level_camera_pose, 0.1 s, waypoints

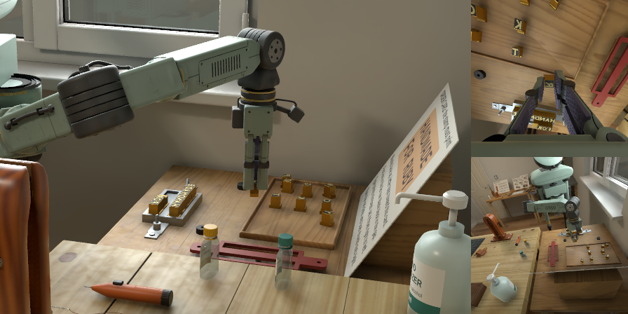R 57 493 1394, 1 100 0, 3 0 -100, 18. Base. Camera 585, 1 31 95, 100 -4 0
R514623599501600500503500400018 B500500500

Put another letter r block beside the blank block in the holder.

R507624602500600500526500403015
